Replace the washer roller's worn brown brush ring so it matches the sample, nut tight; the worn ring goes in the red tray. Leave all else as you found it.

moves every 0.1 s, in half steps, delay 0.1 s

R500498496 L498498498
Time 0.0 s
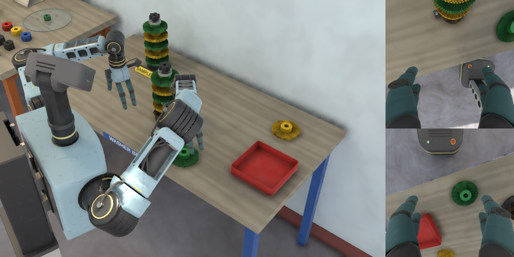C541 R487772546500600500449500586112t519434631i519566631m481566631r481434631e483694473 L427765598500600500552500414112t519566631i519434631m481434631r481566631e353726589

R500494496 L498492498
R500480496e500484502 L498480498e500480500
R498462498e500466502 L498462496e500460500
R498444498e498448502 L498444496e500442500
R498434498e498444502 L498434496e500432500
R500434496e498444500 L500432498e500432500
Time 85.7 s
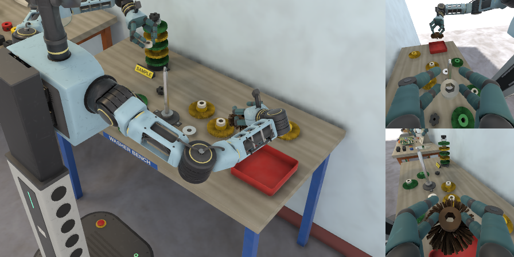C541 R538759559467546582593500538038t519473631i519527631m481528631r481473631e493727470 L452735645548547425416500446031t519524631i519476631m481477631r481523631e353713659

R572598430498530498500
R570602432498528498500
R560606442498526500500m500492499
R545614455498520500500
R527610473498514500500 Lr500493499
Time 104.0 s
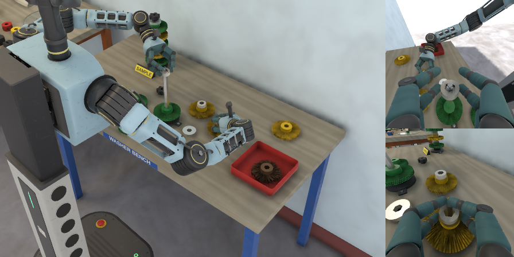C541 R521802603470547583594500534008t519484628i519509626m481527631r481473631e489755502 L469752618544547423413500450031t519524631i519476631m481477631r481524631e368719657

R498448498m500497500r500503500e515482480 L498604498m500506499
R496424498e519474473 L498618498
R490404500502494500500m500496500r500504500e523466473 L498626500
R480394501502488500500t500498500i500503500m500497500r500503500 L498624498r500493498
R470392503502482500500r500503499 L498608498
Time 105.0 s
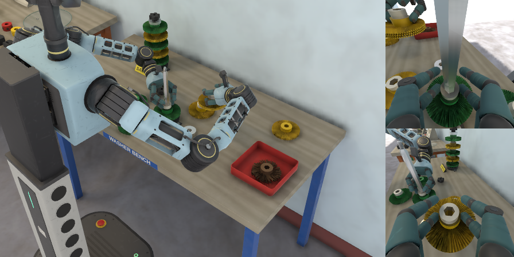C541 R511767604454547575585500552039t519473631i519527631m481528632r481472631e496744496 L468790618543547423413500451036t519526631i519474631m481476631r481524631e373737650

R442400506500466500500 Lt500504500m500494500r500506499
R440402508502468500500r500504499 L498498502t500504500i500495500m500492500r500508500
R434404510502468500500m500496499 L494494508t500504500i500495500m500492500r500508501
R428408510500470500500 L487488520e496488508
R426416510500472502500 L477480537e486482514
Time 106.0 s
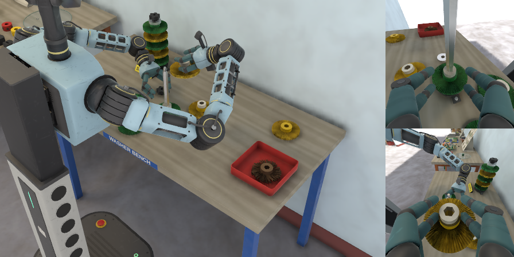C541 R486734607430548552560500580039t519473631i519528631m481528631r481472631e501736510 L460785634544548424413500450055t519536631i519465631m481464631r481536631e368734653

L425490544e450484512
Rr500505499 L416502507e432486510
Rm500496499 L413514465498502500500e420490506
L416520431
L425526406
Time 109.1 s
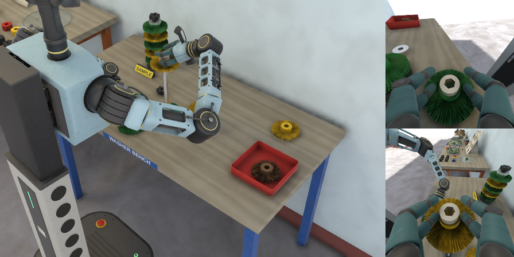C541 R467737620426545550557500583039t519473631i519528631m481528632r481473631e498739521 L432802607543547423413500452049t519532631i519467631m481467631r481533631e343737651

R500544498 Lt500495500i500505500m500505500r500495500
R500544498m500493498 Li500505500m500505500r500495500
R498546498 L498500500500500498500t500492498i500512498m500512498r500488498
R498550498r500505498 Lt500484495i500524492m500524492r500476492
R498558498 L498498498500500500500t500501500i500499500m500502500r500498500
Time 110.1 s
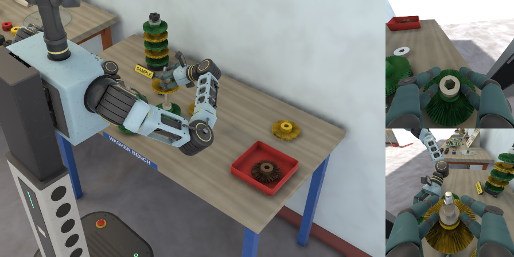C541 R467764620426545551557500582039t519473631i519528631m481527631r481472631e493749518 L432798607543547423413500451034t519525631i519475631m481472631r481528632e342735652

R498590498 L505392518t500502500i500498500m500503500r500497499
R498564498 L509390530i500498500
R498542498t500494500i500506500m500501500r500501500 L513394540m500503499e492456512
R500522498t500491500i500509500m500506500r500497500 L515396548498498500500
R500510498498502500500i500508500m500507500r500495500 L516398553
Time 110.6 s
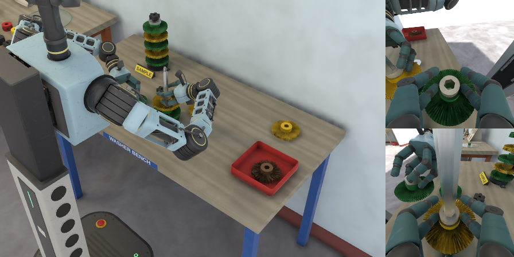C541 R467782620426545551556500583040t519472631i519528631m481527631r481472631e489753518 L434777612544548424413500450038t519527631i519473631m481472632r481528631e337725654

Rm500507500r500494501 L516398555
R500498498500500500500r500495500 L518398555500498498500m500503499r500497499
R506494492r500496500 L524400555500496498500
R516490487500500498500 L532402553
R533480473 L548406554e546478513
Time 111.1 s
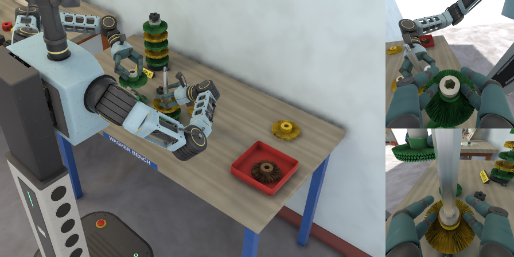C541 R467784620426545551557500582056t519464631i519536631m481535631r481465631e488754518 L438755624545547424414500449038t519527631i519473631m481472631r481528631e337718656

R551474460498500496500 L562408552500498500500e568476516
R574468446 L575420546
R588470439 L577434536500496500500
R594478447500506500500 L563454524
R591490465500514500500 L544470515
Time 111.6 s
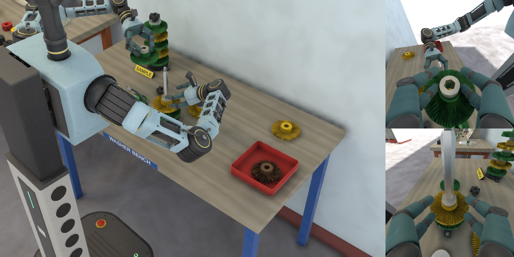C541 R479779612427547550557500582056t519464631i519536631m481536631r481464631e492750512 L450737635546547425415500448038t519527631i519473631m481472631r481528631e350714659

R580510496500524500500 L522484507m500504500
R569528526500532500500
R558542552500540500500 Lr500496500
R554548564500544498500 Lm500504499
R548548566500544498500
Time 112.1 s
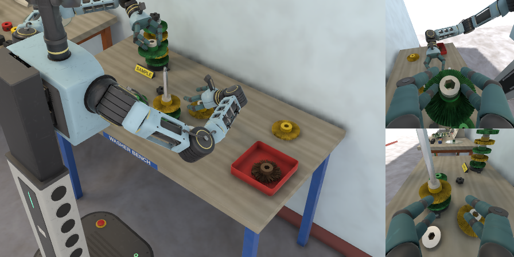C541 R497781612437546562570500571056t519464631i519536631m481536631r481464631e493749512 L456733637547547425415500447038t519527631i519473631m481472631r481528631e356713659

R542544559500540498500e489508534
R531536547500532498500 Lr500496499
R521524533500524498500
R510514516
hold
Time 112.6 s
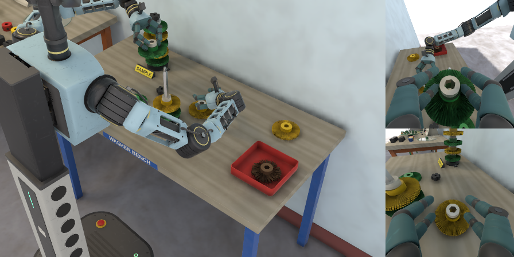C541 R506790624455547576586500551056t519464631i519536631m481536631r481464631e491751518 L456733638547547425415500447038t519527631i519473631m481472631r481528631e356713659

R498500500500502500500
R498498500 Lr500496499
hold
hold
hold
R498506502 L504500490
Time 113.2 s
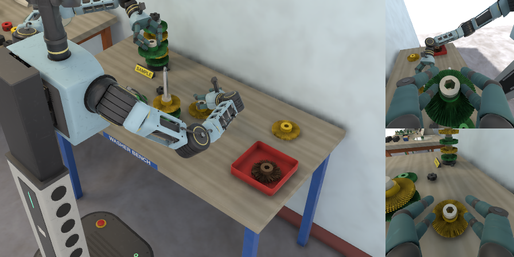C541 R506791625457547577587500549056t519464631i519536631m481536631r481464631e491751518 L456733638547547425415500447038t519527631i519473631m481472631r481528631e356713659

R494512506 L513500476
R490528514 L527500455
R487538520 L538500433502502500500
R485546524 L549502419r500495499e544492497
R485544524 L549504415502500502500e550494496
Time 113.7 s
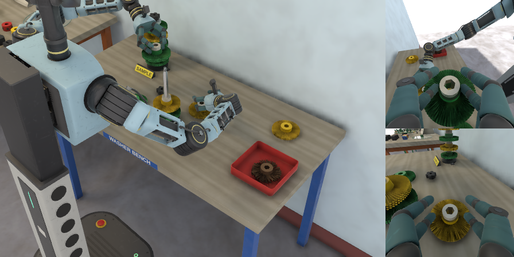C541 R505796628457547577587500549056t519464631i519536631m481536631r481464631e489752521 L461734630547547425415500447038t519527631i519473631m481472631r481528631e359714659

R487534520 L540512431502500502500e540496495
R490524516t500506500i500494500m500495500r500506500 L526522451
R494512508500502500500t500510500i500490500r500510500 L513532474
Rt500505500i500495500m500495500r500505500 L502540488
Rt500505500i500495500m500495500r500505500 L498542496m500505499
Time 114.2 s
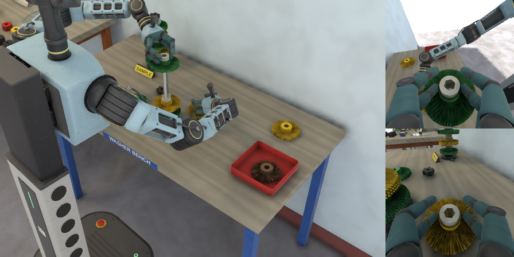C541 R503802632457547577587500548044t519470631i519530631m481532631r481470631e486753528 L468738619546548426415499447038t519527631i519473631m481472631r481528631e366714658

Rt500503500i500496500m500495500r500504500 L498544498
Rm500495500 L498542500
Rt500506498i500490497m500491498r500510498 L498546498
Rt500513496i500480493m500480494r500521494 L498550498
R498496498t500499500i500501500m500497500r500502500 L498562498
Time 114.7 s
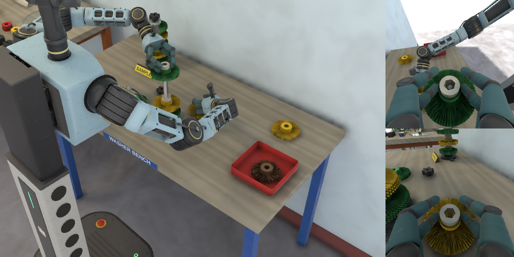C541 R503802632457547578588500548030t519476630i519523630m481528631r481473631e486753528 L468748619546548425415500447038t519527631i519473631m481472631r481528631e366718658

R498488498 L500580500
R498474498t500493502 L498598498e508540488
R498448498m500496500r500503500 L498598498e510538488
R498426496m500495500 L498588498e510532488
R496406492500496500500r500504499 L498564498
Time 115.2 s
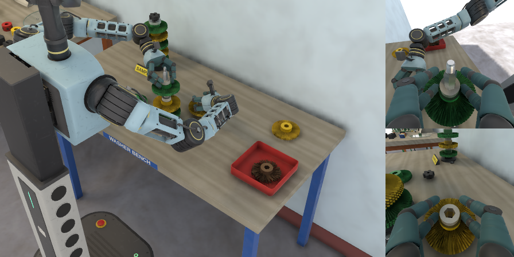C541 R503797632458547578588500548034t519475631i519525631m481528631r481472632e487753526 L468766619546548425415499447038t519527631i519473631m481472631r481528631e367726656

R494394486500492500500t500498500i500502500m500497499r500503499 L498544498t500506500i500494500m500499500r500501500
R491392476500486500500m500497499 L498524498502500498500t500509500i500491500m500494500r500506500
R489392468500482500500 Lm500493500r500507500
R489394462502478500500e533462479 Lm500493500r500507500
R487394458502474500500r500504499e530460485 L498498500
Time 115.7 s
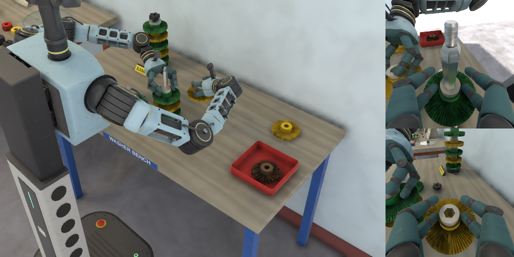C541 R501776628452547574584500554038t519473631i519527631m481528631r481471631e493748519 L468774619546548426415500447054t519535631i519466631m481468631r481533631e368730654

R487396458500474500500 L494494506
R485396456500472500500 L488490516
R481396455500474502500r500504499 L475480535498500500500
R475398455500474502500 L464474555
R463402453500474502500m500496499 L452468577
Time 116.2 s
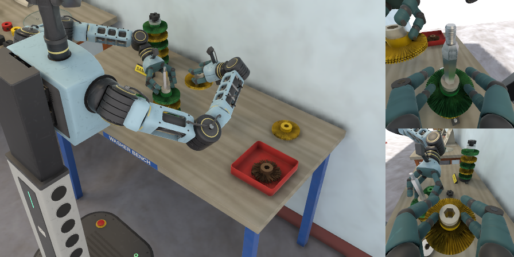C541 R498752618439547563572500570038t519473631i519527631m481528631r481472631e499739515 L465771624546548425415500447056t519536631i519464631m481464631r481536631e365728655

R454406451500474500500r500504499 L441470590498500498500
R443416452502478500500 L431482596498504500500e466482509
R441430458502482500500 L423502592498510500500
R451450466500486502500 L420532576500518500500
R465468477500490502500r500505499 L418560557500526500500
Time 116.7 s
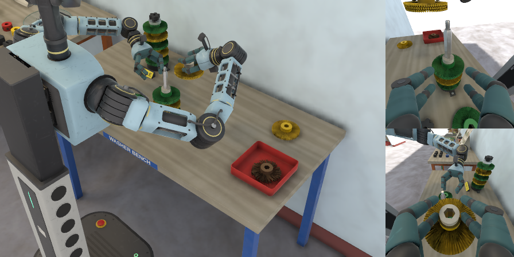C541 R488736609431548554562499579038t519473631i519527631m481528631r481472631e501736511 L453768641544547424414500450056t519536631i519464631m481464631r481536631e358726657

R480482487 L419582542500530500500
R490490494 L421590534500532500500
L427584526500530500500
L437572520502526502500
Rm500495499 L454554513502520502500
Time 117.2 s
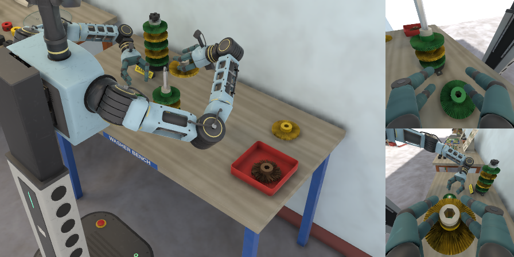C541 R485733607429547552559500581038t519473631i519527631m481528631r481472631e502735510 L436785650528546416405501468056t519536631i519464631m481464631r481536631e361731655

L468536507502514502500
L482520501
Rr500505500
hold
hold
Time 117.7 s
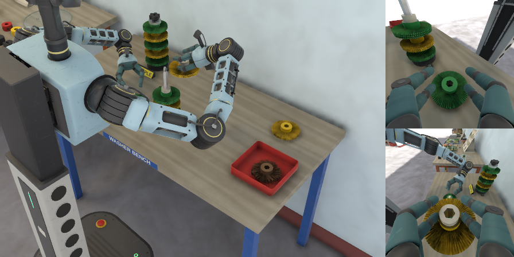C541 R485733607429547552559500581038t519473631i519527631m481528631r481472631e502735510 L431791651521547414403500476056t519536631i519464631m481464631r481536631e365734653

Rr500506499
hold
R494500502 L500502498
R486500508 L500506494
R467500521 L502518486
R447500536500498500500e497500530 L503532478
R430500550 L505542470
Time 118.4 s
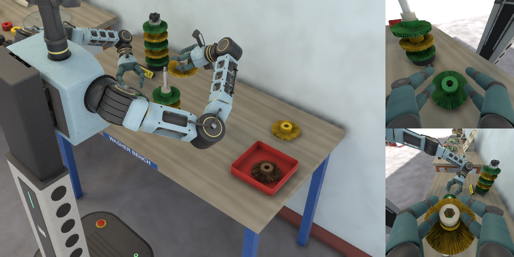C541 R483733608429547552559500581038t519473631i519527631m481528631r481472631e501736511 L431792651521547414403500476056t519536631i519464631m481464631r481536631e365735653

R420500558 L505546468
R426506552500498498500 L505540470
R443516538r500506498 L503530476
R465528521 L502518484t500490500i500505500m500505500r500490500
R484538508 L500508490500500498500
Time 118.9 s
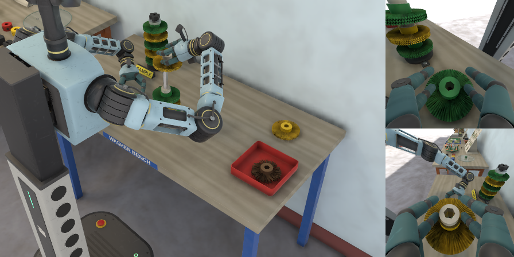C541 R469735619428548550557500582038t519473631i519527631m481528631r481472631e500737520 L432801645521547414403500476056t519536631i519464631m481464631r481536631e367739651

R496542500m500494499 Lt500495500i500505500m500505500r500495500
R498544498 Lt500497500i500505500m500505500r500496500
R500544498 Li500505500m500505500r500497500
R498544498 Li500505500m500505500
R500548498 Lt500494498i500508498m500508498r500491498
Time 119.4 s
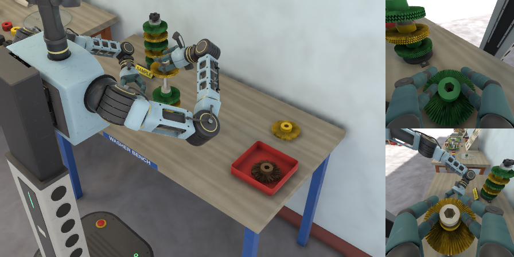C541 R467743620428547551557500582038t519473631i519527631m481528631r481472631e498740520 L432802644522547414403501476040t519527631i519471631m481470631r481528631e367739650

R500554498r500506499 Lt500489496i500516495m500517495r500482495
R500562498 L500494498t500501500i500501500m500503500r500498500e504492504
R498568498 L500484498t500504501i500496501m500503500
R498564498 L500464498
R498552498 L498440498i500496501m500505500
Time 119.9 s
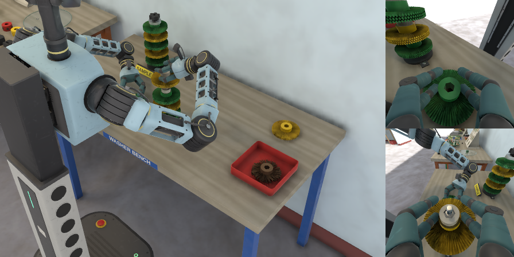C541 R467756620428547551557500582038t519473631i519527631m481528631r481472631e495745518 L432802644522547414403500476029t519523630i519478630m481472631r481527631e367739651

R498532498t500491500i500509500m500504499r500496500 L500416498500498500500
R500516498500502500500m500505499r500495500 L506394496500494500500r500497499
R500504498m500506499r500494500 L516380494500490500500t500502500i500498500m500503499r500498499
R500500496500500500500m500506500r500494500 L524374493500486500500e461450519
R504496494t500493500i500507500m500510501r500490500 L532374489498484500500e470450515
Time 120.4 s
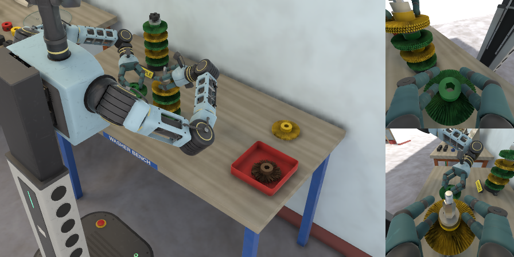C541 R467763620428547551558500582054t519465631i519535631m481532630r481468631e494747517 L434784644524547415404501473035t519526631i519474631m481473632r481528631e358731655

R512492488m500509501r500491500 L536374489498482500500r500497499
R529482477 L540374487498480500500
R549474462i500503500 L542374487498478500500
R572468444e521474463 L547378483498478500500r500496499
R590468431 L553384482500480500500
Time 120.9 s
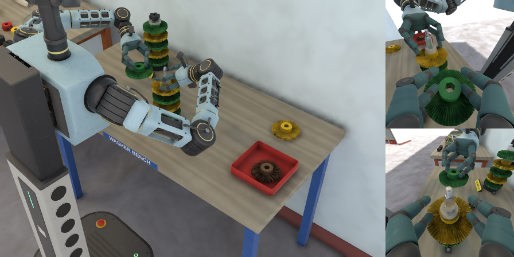C541 R471761617428547551558500582067t519458631i519541631m481541631r481459631e495746515 L442758642535547419408500460038t519527631i519473631m481473631r481528631e352721658

R594482427 L555394478500482498500e518464507
R584508431500498500500 L555410478500484498500r500496500
R566546440500496500500 L547432479498488498500
R544586451500492500500 L534454485498492500500
R529614459500492500500 L520472491
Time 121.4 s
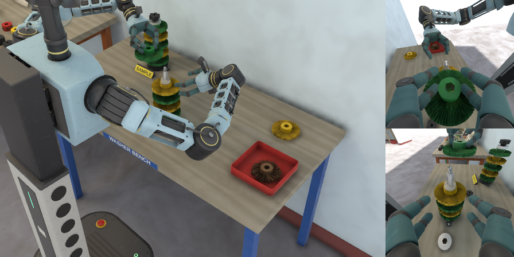C541 R489759604428547551557500582068t519458631i519542631m481542631r481458631e498742506 L453737639545547424414500449038t519527631i519473631m481472631r481528631e355714659

R519630465500492500500
R515628466500492500500
R511618470498492500500
R509596474498494498500
R507568482498496498500
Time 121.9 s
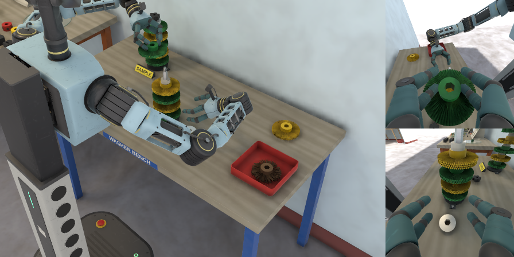C541 R494785596424546546552500585068t519458631i519542631m481542631r481458631e494748507 L456733638547547425415500447038t519527631i519473631m481472631r481528631e357713659

R502540488
hold
Lr500496499
Lm500504499
hold
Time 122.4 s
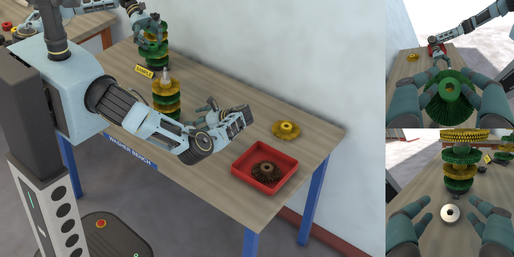C541 R495794594424547545551500586068t519458631i519542631m481542631r481458631e493750509 L456733638547547425415500447038t519527631i519473631m481472631r481528631e357713659

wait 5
R496506500 L502498490
R492514504 L511498476
R484528508 L526500451
R478538511500502500500e491508518 L540502431
R474544513e489510518 L549502417r500495499
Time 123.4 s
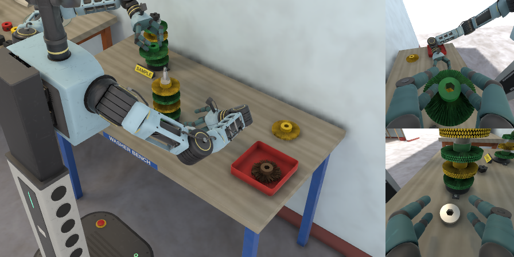C541 R494796595424547545551500586068t519458631i519542631m481542631r481458631e492751510 L458733635547547425415500447038t519527631i519473631m481472631r481528631e358714659

R474544515 L549504415500498498500
R478536511 L538514433
R482526507t500506500i500494500m500494500r500506500 L523524455
Rt500503500i500495500m500496500r500505500 L511536478e514512496
R494504502t500514499i500479498m500479498r500521498 L502542490e504510498
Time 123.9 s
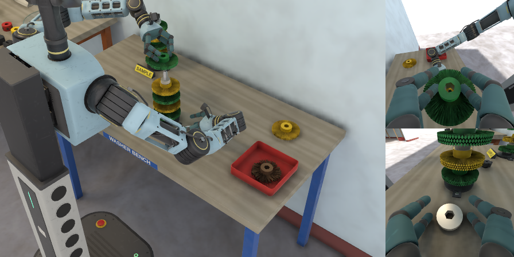C541 R489805598424547545551500586063t519460631i519540631m481540631r481460631e490753514 L468737619547547425415500447038t519527631i519473631m481472631r481528631e365716658

Rt500505500i500495500m500495500r500505500 L498546498m500505499e504512498
Rt500505500i500496500m500495500r500504500 L498546500e500516498
Rt500506499i500491498m500487498r500512498 L498548500e504522496
Rt500516496i500475492m500472492r500528492 L498548498
Rt500521494i500468488m500465487r500536488 L498544498
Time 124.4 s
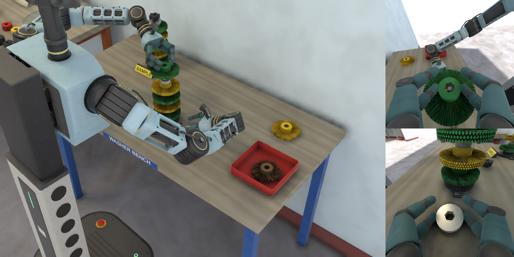C541 R489806598424547545551500586044t519469631i519529631m481533631r481467631e490754514 L468745619547547425416500447038t519527631i519473631m481472631r481528631e365718658

Rt500495502i500509502m500499500r500502501 L498534498t500507500i500493500m500498500r500502500
R498488498r500501500 L498522498t500509500i500491500m500494500r500506500
R498472498r500502500 L498510500502500500500m500493500r500508500
R498444498 Lm500493500r500507500
R498418498m500497500r500504500 L496498500m500496500
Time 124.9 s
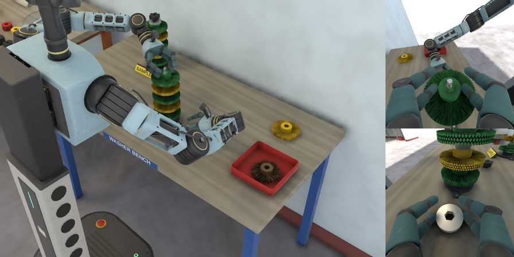C541 R489804598424547545551500586040t519471631i519526631m481533631r481467631e490753513 L468752619547547425416500446053t519535631i519466631m481468631r481532631e365721657

R498390500 L492494506
R500370502502502500500t500498500i500502500m500498500r500503500 L485488518
R502360504502504500500i500502500m500498499r500503499e529462473 L473478539
R504358504500506502500e529458479 L460470563
R504356506500506502500 L445468584
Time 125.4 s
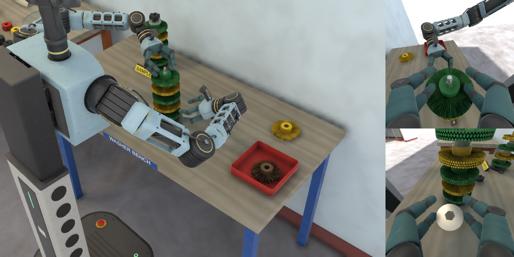C541 R490782598425548546552499585047t519468631i519531631m481533632r481467632e494748505 L466751622547547426416501446056t519536631i519464631m481465631r481536631e363721658

R502356508 L439472598502500502500t500495500i500505500m500505500r500495500
R496358514502504502500m500497500 L447490596508498510500
R489364522502506500500 L461512585515496520500t500495500i500505500m500505500r500495500
R479380529m500496500 L482536563523494529500t500496500i500506499m500506499r500494499e516476502
R475400533 L499554546527494533500t500488498i500519496m500519496r500481496e534476501
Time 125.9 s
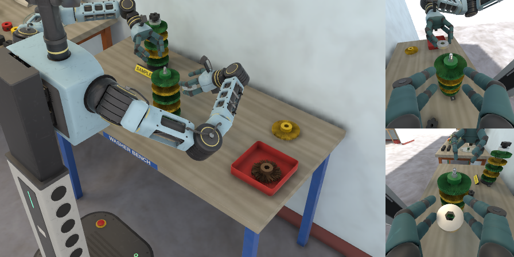C541 R490752601427547549556500583049t519467631i519532631m481534631r481467631e500740504 L456747641546552428416499445047t519532631i519468631m481469631r481532631e356717659

R475428529500502502500 L509566532531492535500t500496499i500507499m500507499r500493499
R479452521 L513572526533490533500t500502501i500497501m500496501r500503501
R488476512 L513574524535488533500
L511574522535488533500
L511572524535488531500
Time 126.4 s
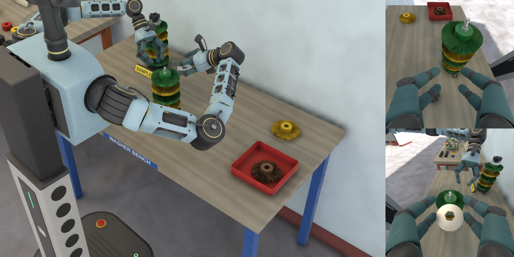C541 R485737607428547550557500582049t519467631i519532631m481533631r481467631e502736510 L457763650533577446422490438041t519529631i519472631m481472631r481528631e366714658

R498498498r500504500 L511572524535486531500
L511572524535486529500
Rm500496500 L509572524537484529500e556492486
Re502496500 L509572524537486527500e559494482
L509570526539484525500
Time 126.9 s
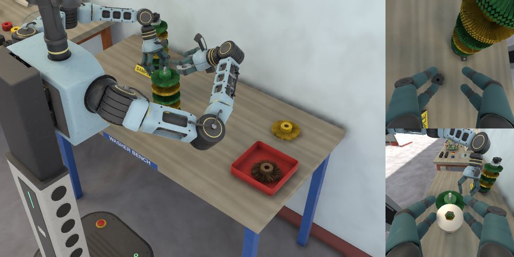C541 R485737607428547551558500582049t519467631i519532631m481533631r481467631e502736510 L459778655519592467430489430043t519530631i519471631m481470631r481529631e374713657

Rm500496499 L509568526539484523500
L507568524537484523500
Rm500495499 L505556518531488519500
L504540512524492513500
L500522506516496506500
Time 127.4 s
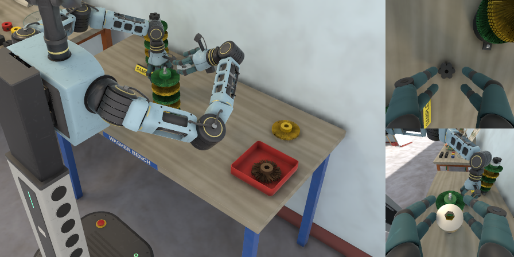C541 R485737607428547551558500582049t519467631i519532631m481533631r481467631e502735510 L460793662503600494440497420043t519530631i519470631m481470631r481529631e387714652

L498510502
hold
Rr500505499
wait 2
R490500506 L498508500498498500500
R480500513 L496522500
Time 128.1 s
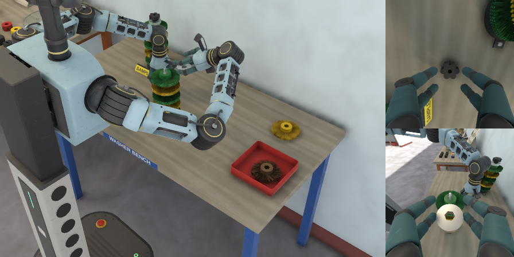C541 R485737607428547551558500582049t519467631i519532631m481533631r481467631e502735510 L461796663500600500441500419043t519530631i519470631m481470631r481529631e389715650

R461500527 L496542500
R443500540500498500500 L496554500500498500500
R428500552502496500500 L498552500
R422500556502496500500 L498542498t500493500i500506500m500506500r500494500
R432506548502496500500 L498524498t500488500i500512500m500512500r500488500
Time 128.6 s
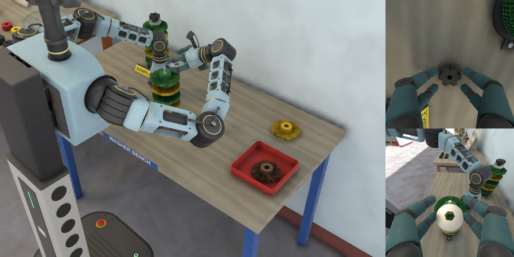C541 R476737614427547550556500583049t519467631i519532631m481533631r481467631e500737517 L461805663500600499442499418043t519530631i519471631m481470631r481529631e391721648

R449514534 Lt500494500i500506500m500506500r500494500
R469526517 Lt500491497i500514496m500514496r500486496
R486536506r500505499 Lt500481492i500529488m500528488r500472488
R494540500 Lt500471485i500542475m500541476r500459475
R498540500 Lt500477489i500535481m500534482r500466482
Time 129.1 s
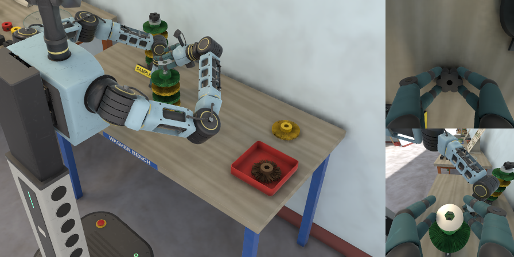C541 R467741620426547549555500583049t519467631i519532631m481533631r481467631e498739521 L461807663500600500442500418025t519520630i519479631m481480630r481520630e392722648

R498536498 L498488498500496500500t500480492i500532484m500530485r500469485
R498530498t500494500i500506500m500502500r500499500 L496474500500490500500t499481492r500470485e500482504
R498518498t500491500i500510500m500507500r500494500 L498448500500478500500
R498508498498500500500m500509500r500492500 L498426498500468500500
Rm500508500r500492500 L498408494500460500500
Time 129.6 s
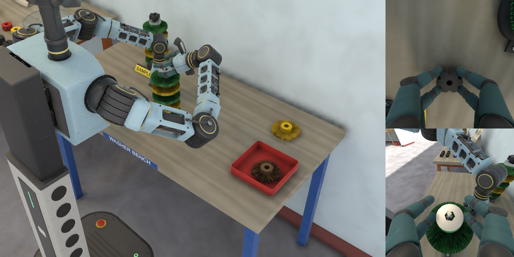C541 R467748620426546549555500583057t519463632i519536631m481534631r481466631e497742520 L461804663500600500447500416023t519519630i519479631m481480630r481520630e391719649

R500498498500500498500 L498398488500456500500t500479491i500534482m500532483r500468483
R506494494m500502500 L501396482500454500500t500477489i500538478m500536479r500464479e486444512
R514490488 L501396476500454500500t500474487i500541475m500539476r500461476e492446508
R531482475 L503398472500454500500t499473486i500542472m500541474r500459473e498444502
R549474464e515482478 L503400468500454502500
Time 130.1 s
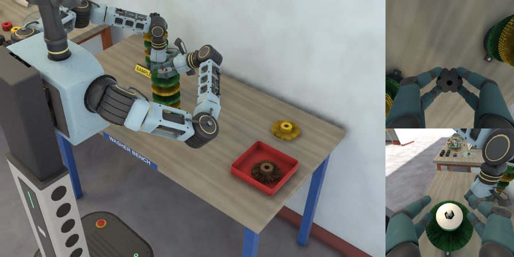C541 R468748620426547549555500583067t519459631i519542631m481542631r481458631e497742519 L461784661501600500475500403023t519519630i519480631m481480630r481519630e387708652

R572470448e519476469 L503402468500454502500r500459474
R586466439 L503400466498454500500
R592470427 L503402466498454500500
R593472419500502500500 L503402466498454500500
R585474409 L503402466500454502500
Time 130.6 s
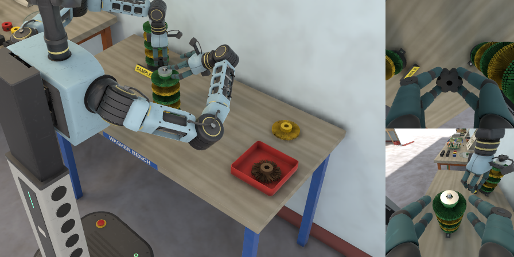C541 R483742609427547549555499583067t519459631i519542631m481542631r481458631e501737512 L462763654501600500509500400023t519519630i519480630m481480630r481519630e385696652

R575478402500504500500 L503404464500454502500
R559482406500504500500 L503410458500454500500
R547486417498506500500 L506422450500452500500
R532490439 L506438436500454500500
R519494459 L508454426500454500500
